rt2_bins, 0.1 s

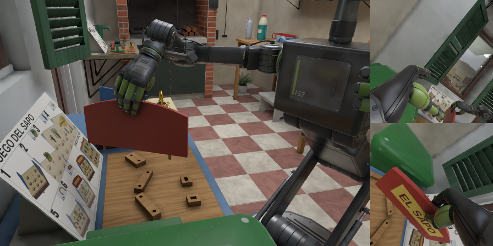R 605 -206 271, 32 -13 -94, 70 70 14, 6, tips 17 33 125, 21 55 126, 4 54 125, -12 53 121, -27 55 109. L 492 266 429, 19 -98 -5, -94 -17 -29, 96, tips 15 12 123, 21 -106 124, 4 -106 125, -13 -107 122, -28 -104 102. Base. Camera 869 378 518, -54 -73 -41, -81 59 1

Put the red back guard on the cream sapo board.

0 126 110 134 128 128 118 255 128 128 128 128 128 128 128 128 128 128 128 128 128 128 128 128 128 128 128 128 128 0 128 128 128 128 128 128 128 128 128 128 128 128 128 128 128 128 128 128
